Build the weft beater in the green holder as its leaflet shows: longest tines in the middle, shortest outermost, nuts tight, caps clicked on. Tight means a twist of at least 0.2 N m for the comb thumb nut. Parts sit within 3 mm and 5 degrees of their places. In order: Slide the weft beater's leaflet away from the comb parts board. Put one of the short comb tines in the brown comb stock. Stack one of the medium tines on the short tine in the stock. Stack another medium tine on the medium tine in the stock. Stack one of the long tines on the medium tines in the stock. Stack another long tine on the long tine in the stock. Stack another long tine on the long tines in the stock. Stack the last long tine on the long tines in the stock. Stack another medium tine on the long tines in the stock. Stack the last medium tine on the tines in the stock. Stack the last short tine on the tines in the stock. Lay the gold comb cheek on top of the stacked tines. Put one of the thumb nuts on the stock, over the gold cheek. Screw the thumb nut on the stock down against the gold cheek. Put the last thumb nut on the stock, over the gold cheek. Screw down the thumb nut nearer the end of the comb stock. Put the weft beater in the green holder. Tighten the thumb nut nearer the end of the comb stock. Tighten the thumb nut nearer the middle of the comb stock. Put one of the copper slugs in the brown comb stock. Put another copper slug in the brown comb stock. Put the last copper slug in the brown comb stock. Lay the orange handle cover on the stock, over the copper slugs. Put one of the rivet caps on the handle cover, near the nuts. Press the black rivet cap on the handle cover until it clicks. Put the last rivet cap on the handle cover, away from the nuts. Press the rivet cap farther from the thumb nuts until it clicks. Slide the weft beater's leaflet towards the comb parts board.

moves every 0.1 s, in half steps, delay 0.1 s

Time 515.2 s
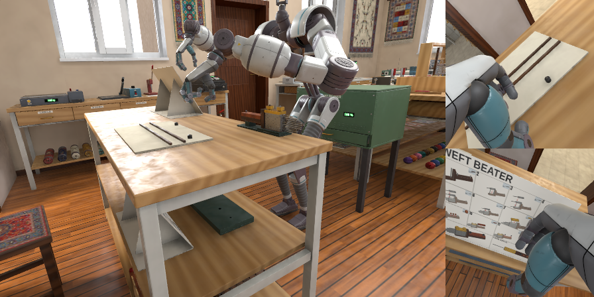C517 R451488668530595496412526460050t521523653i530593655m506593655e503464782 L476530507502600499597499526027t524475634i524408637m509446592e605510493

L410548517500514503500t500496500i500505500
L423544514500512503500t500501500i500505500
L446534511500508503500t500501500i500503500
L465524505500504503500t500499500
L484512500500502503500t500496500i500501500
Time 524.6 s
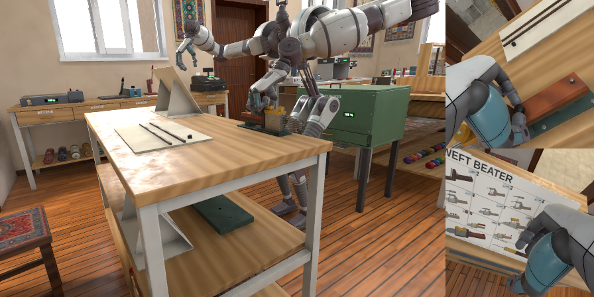C517 R451488668530595496412526460050t521523653i530593655m506593655e503464782 L536542484500600500586500551005t524461633i527426635m509445583e668451485

Lt501502500i500498500
Lt501499500i500499500
L500498500t500498500
L501490502
L503480500501500502500i500499500m500500502
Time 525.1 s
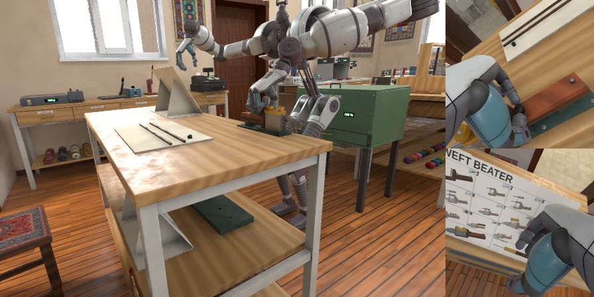C517 R451488668530595496412526460050t521523653i530593655m506593655e503464782 L536542484500600500586500551008t525463633i526423635m509445583e668451485

L503478503m500501506
L503482503i500499500m500500507
L501490502m500500506
Lm500500504
hold
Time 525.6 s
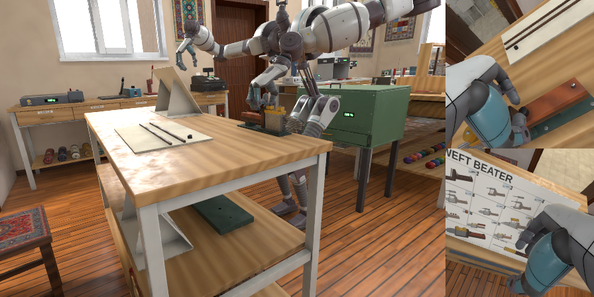C517 R451488668530595496412526460050t521523653i530593655m506593655e503464782 L537537484500600500586500551008t524462633i526422635m509445590e669447485

Lm499500502
Lt500498500i500502500
Lt500495500i501505500m500500501
hold
Li500505500
Lt500498500i500505500
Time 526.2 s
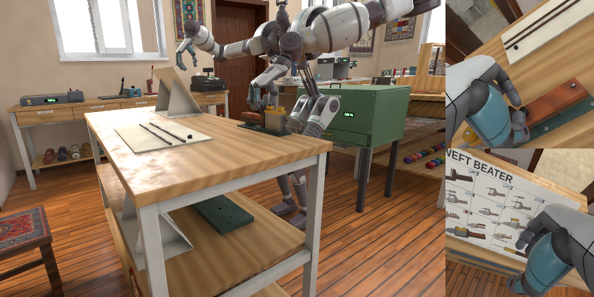C517 R451488668530595496412526460050t521523653i530593655m506593655e503464782 L537538484500600500586500551001t524458633i527426635m509446593e669447485

Lt500497500i500505500
Lt500497500i501505500
Lt500496500i501505500
Lt500496500
Lt500496500
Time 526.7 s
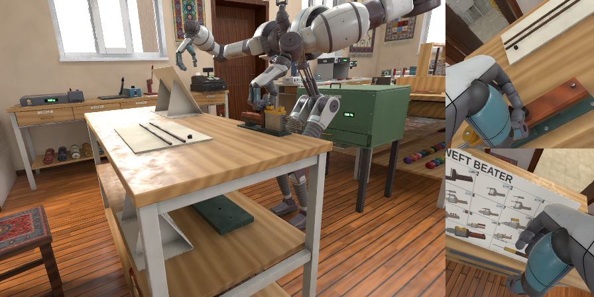C517 R451488668530595496412526460050t521523653i530593655m506593655e503464782 L537538484500600500586500551000t524454633i528434635m509446593e669447485

Lt500496500
Lt500499499i500503499m500500499
Lt500499499m500500496
hold
Lt500498499m500500496
Lm500500496
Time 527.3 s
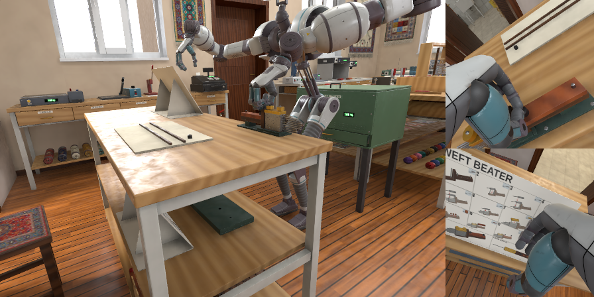C517 R451488668530595496412526460050t521523653i530593655m506593655e503464782 L537538484500600500586500551000t524452633i528436636m509446590e669447485

L500502500
L500506500
L500510500
L500512500
L501514502i500501499
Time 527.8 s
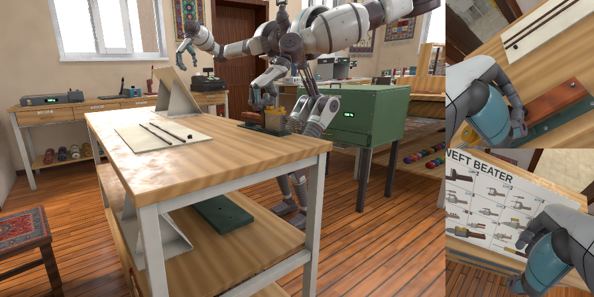C517 R451488668530595496412526460050t521523653i530593655m506593655e503464782 L537538484500600500586500551000t524452633i528436635m509445586e669448485

L501518502t500497498i500502499
L503522500t502489495i502509495
L502524499t503483491i503515491m500500498
L501526502t503481490i503517490m500500496
L501530502
